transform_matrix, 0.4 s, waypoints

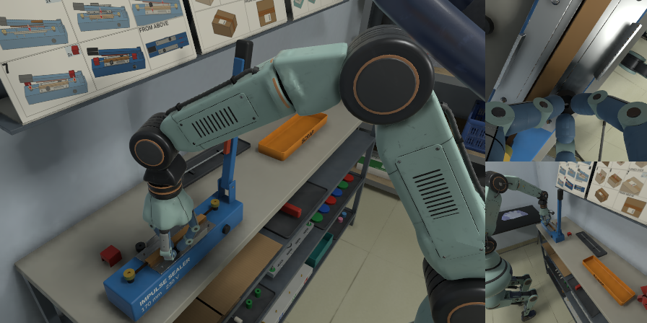R 449 159 931, 0 0 -100, -100 -3 0, 9, tips 0 -11 144, 11 7 145, -12 6 145. Base. Camera 51 494 1489, 47 -68 -57, -82 -58 1
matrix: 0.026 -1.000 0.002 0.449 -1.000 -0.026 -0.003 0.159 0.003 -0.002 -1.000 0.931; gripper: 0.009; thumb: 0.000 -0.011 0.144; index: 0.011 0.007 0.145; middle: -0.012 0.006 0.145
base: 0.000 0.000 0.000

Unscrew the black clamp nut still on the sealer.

matrix: 0.034 -0.999 0.001 0.450 -0.999 -0.034 -0.003 0.158 0.003 -0.001 -1.000 0.932; gripper: 0.011; thumb: 0.000 -0.018 0.145; index: 0.015 0.008 0.145; middle: -0.015 0.009 0.145
